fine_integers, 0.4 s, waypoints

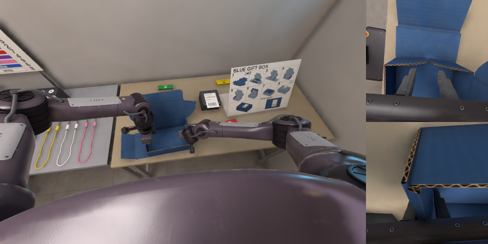R 478 -85 23, 50 -4 -86, -8 99 -9, 24. L 436 141 81, 4 13 -99, 100 8 5, 40. Base. Camera 119 -9 776, 49 -6 -87, -13 -99 0
47790,-8534,2342,-1359,26117,-950,2410,43621,14113,8093,-20778,-22652,-1882,4009,0,0,0

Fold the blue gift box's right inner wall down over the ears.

47617,-8310,1942,-981,25874,47,2393,42275,19327,10093,-17525,-28232,-846,9,3,-4,1
